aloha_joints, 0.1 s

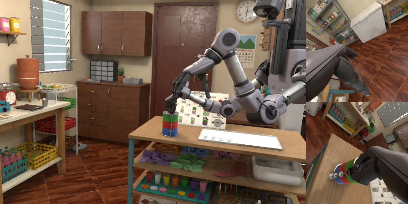R joints 35 9 79 -25 -92 29, 588 -443 968, -18 -18 -97, 72 -69 0, 18, tips 14 31 124, 22 64 125, 5 63 125, -12 42 57, -28 39 51. L joints 57 26 95 27 -115 3, 592 425 1214, 0 0 -100, -100 0 0, 96, tips 15 12 123, 26 -105 124, 5 -106 125, -16 -106 122, -40 -102 103. Torso joints 789. Base. Camera 742 1396 1357, -1 -98 -18, -100 1 4
[0.994, 0.461, 1.662, 0.477, -2.000, 0.044, 1.00, 0.015, 0.012, 0.123, 0.026, -0.105, 0.124, 0.005, -0.106, 0.125, -0.016, -0.106, 0.122, -0.040, -0.102, 0.103, 0.611, 0.164, 1.377, -0.440, -1.602, 0.509, 0.19, 0.014, 0.031, 0.124, 0.022, 0.064, 0.125, 0.005, 0.063, 0.125, -0.012, 0.042, 0.057, -0.028, 0.039, 0.051, 0.789, 0.000, 0.000, 0.000]

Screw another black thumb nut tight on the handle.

[0.994, 0.460, 1.661, 0.477, -2.000, 0.045, 1.00, 0.015, 0.012, 0.123, 0.026, -0.105, 0.124, 0.005, -0.106, 0.125, -0.016, -0.106, 0.122, -0.040, -0.102, 0.103, 0.615, 0.164, 1.373, -0.444, -1.602, 0.503, 0.04, 0.017, 0.049, 0.118, 0.021, 0.055, 0.122, 0.005, 0.056, 0.122, -0.012, 0.042, 0.056, -0.027, 0.039, 0.051, 0.789, 0.000, 0.000, 0.000]
